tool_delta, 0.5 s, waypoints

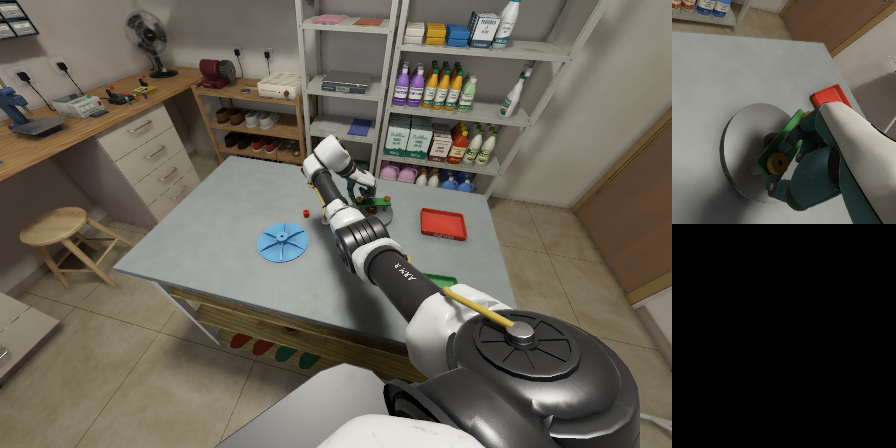R 91 539 636, 2 100 -7, 95 0 32, 16, tips 15 25 124, 15 69 125, 6 44 74, -10 40 66, -22 39 59. Base. Head -33 45. Camera 1460, 1 73 69, 100 -1 0

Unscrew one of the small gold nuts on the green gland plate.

R501501500500497493493t500505500i500495500m500500500r500500500l500500499 B500500500
